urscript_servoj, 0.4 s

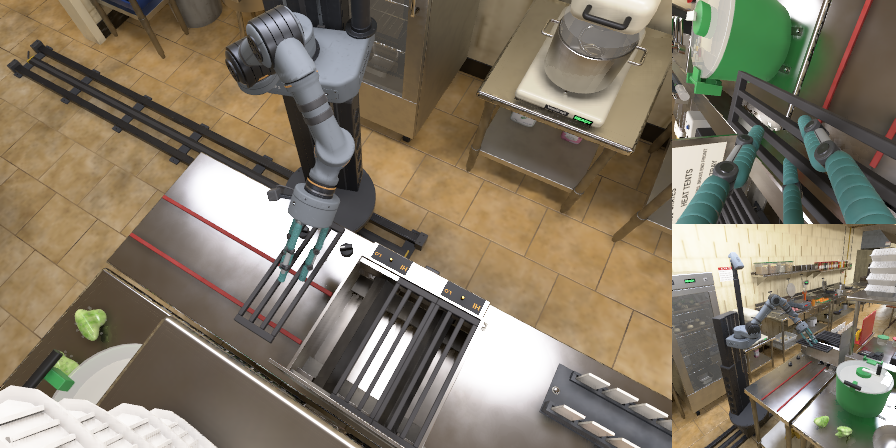R joints 15 -63 37 105 -90 51 -37, 670 174 1118, 71 -22 -67, -58 -73 -37, 47. Torso joints 893. Base. Camera 968 438 2072, -41 -18 -89, -25 96 -8
servoj([0.2605, -1.1044, 0.6440, 1.8347, -1.5622, 0.8987, -0.6465])
rq_move(161)
set_torso([0.893])
set_base([0.000, 0.000, 0.0000])

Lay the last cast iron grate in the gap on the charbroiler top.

servoj([0.2672, -1.1168, 0.6290, 1.8496, -1.5677, 0.9058, -0.6402])
rq_move(178)
set_base([0.031, 0.101, 0.0012])
